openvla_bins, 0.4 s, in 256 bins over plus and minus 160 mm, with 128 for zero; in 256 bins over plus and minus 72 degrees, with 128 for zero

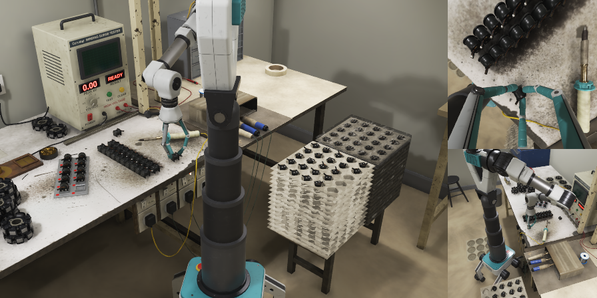R -191 17 1943, 0 86 51, 39 -47 79, 17, tips 0 -19 199, 6 3 199, -17 10 200. Base. Camera 1785, 0 -86 -51

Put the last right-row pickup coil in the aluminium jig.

103 109 96 130 147 140 4 128 128 128 128 128 128 128 128 128 128 128 128
